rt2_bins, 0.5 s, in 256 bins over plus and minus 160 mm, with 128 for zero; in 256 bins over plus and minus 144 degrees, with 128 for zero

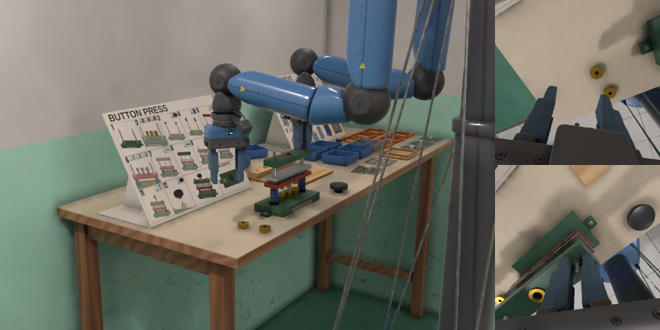R 359 -55 153, 0 0 -100, -53 -85 0, 15. L 387 259 132, 0 0 -100, -62 -78 0, 52. Base. Camera -395 1359 502, 53 -81 -25, -83 -55 0

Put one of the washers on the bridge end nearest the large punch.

0 128 128 128 128 128 128 180 128 128 128 128 128 128 115 128 128 128
